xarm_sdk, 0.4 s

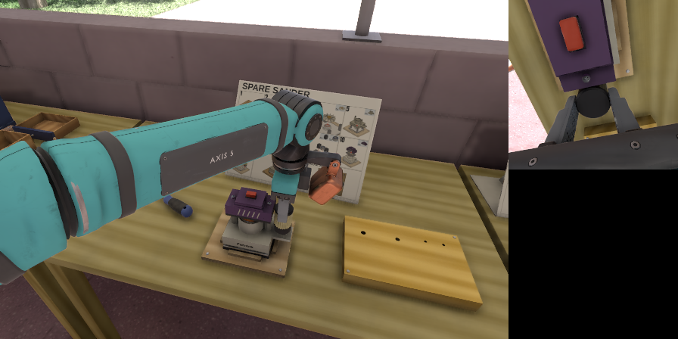R 594 -191 972, 1 0 -100, 99 17 1, 40. Camera 138 -316 1434, 73 32 -60, 41 -91 1
arm.set_servo_cartesian([594.4, -190.8, 972.3, 179.6, 0.1, 99.7])
arm.set_gripper_position(309)

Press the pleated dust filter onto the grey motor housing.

arm.set_servo_cartesian([596.7, -191.2, 972.2, 179.8, -0.1, 99.7])
arm.set_gripper_position(4)
